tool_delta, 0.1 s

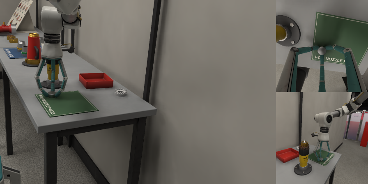R -299 412 1053, 0 100 0, 19 0 -98, 28, tips 0 -20 199, 17 11 199, -18 11 200. Base. Camera 1189, 3 33 94, 99 -10 0

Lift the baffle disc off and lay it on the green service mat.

R500500500500500501501t500499500i501500500m499500500 B500500500
